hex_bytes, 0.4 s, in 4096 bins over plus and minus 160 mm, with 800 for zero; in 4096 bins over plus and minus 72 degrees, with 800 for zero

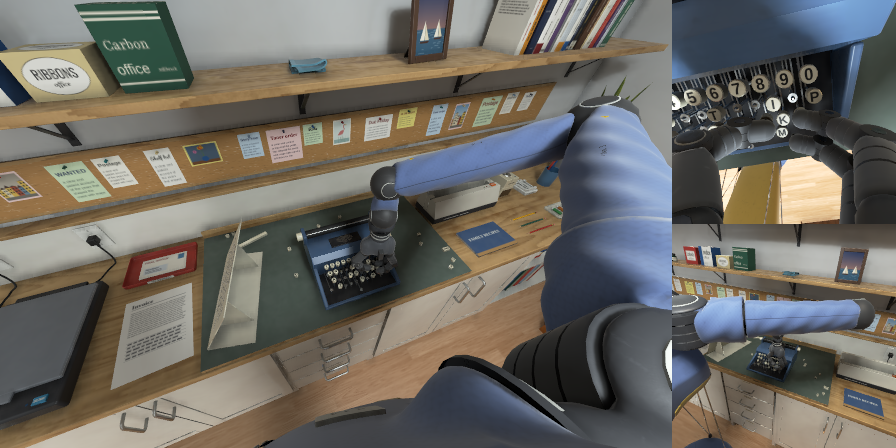R 131 717 483, 0 100 0, 100 0 10, 16, tips 0 -21 158, 15 18 159, -15 17 160. Base. Head -20 45. Camera 800, 0 71 70, 100 0 0

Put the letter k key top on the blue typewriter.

8057F97F9810801800D8E8008008008008137FE800800800800800800800800
